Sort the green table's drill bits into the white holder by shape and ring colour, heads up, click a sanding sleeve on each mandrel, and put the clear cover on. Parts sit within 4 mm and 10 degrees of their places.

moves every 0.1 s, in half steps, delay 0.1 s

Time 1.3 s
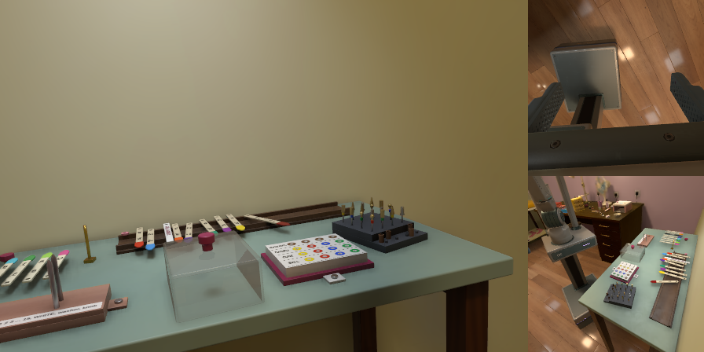C509 R614498343501600501599500484110e559403285

hold
R495500503
R487502509500502500500
R471504520
R455506532500502500500
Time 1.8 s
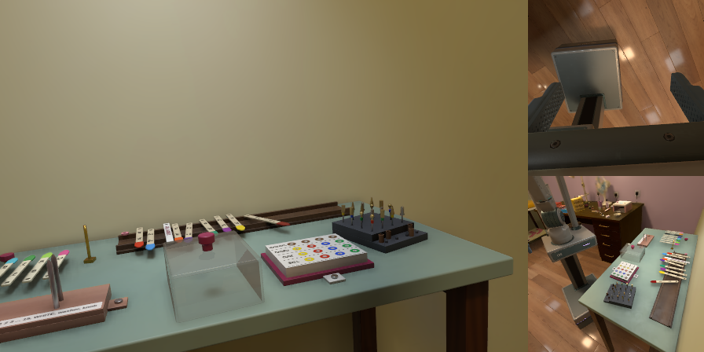C509 R613498344501600501599500483110e559403285

R436510546500502500500
R420512557
R409514564500502500500
R404514569500504500500
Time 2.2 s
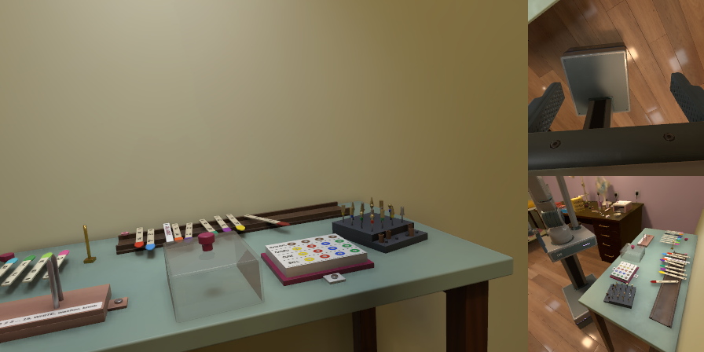C509 R599500354501600501598500482110e557403287

R402514569
R402514569500502500500
R402514569500502500500
R404514571500504500500
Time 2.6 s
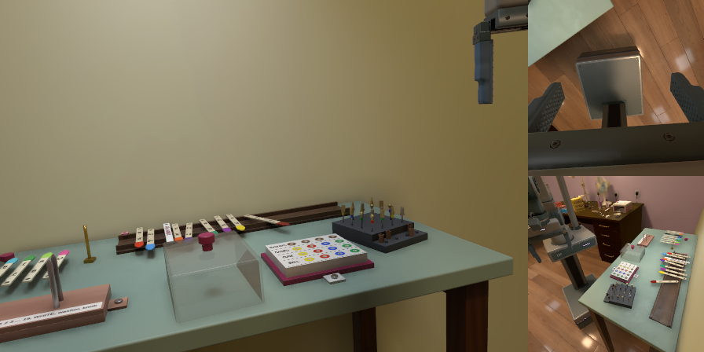C509 R579503368501600500598499480110e554404293

R404516569
R404514569500502502500
R402514569500502502500
R402514569
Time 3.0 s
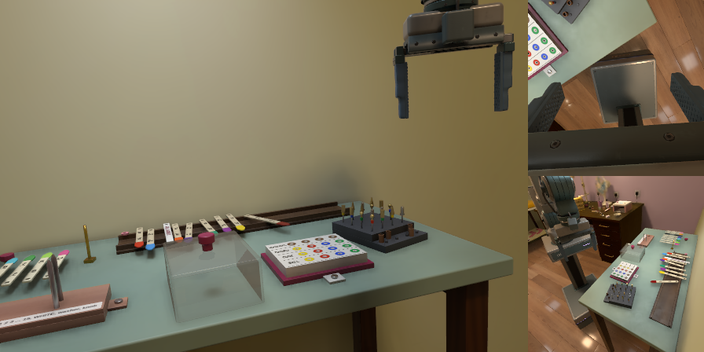C509 R559506382500600500598500478110e551408303

R404516569500504500500
R405514566
R416512560
R431510551502502502500
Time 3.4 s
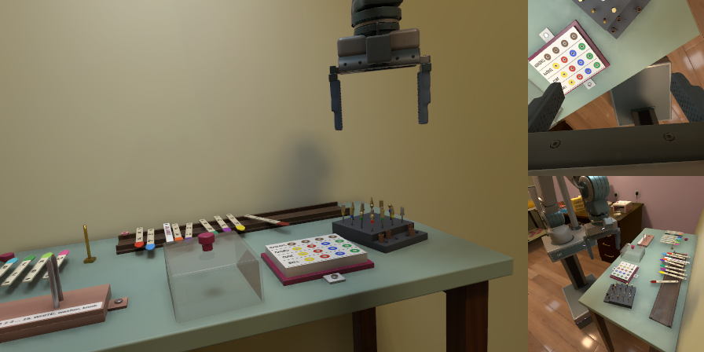C509 R539509396500600499597499476110e545414315

R450508537
R468504523500502500500
R482502512500502500500
hold
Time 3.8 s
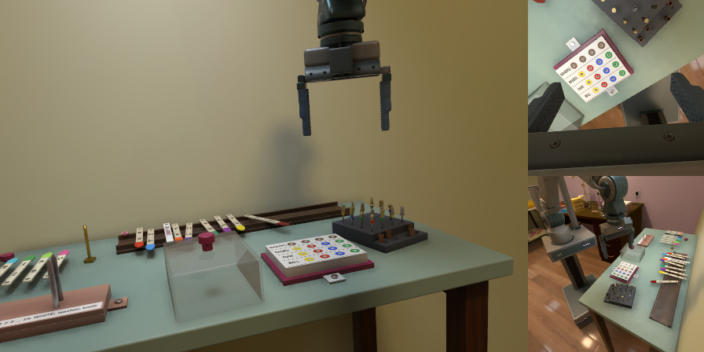C509 R529510403500600500597500475110e541419322

hold
hold
hold
R506506501
R513516503
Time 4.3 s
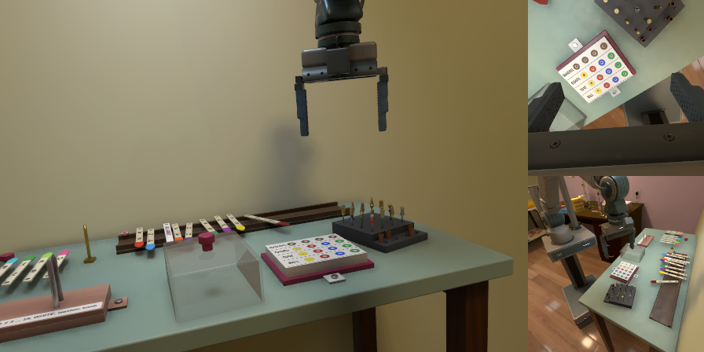C509 R529510403500600500597500474110e540419323

R524532505
R532544508500502500500
R538550507
R536550507
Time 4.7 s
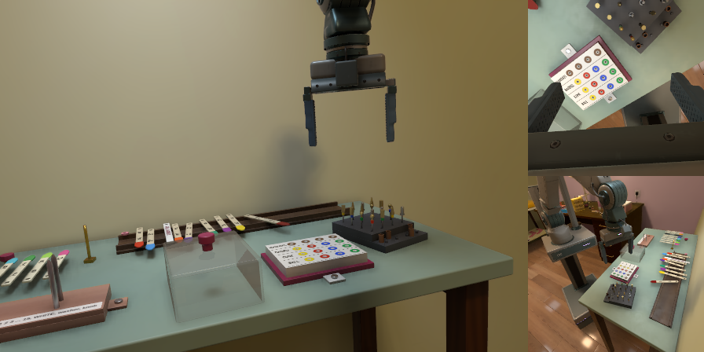C509 R533516404500600500596500474110e542421325

R528538507
R517524503
R509510502
hold
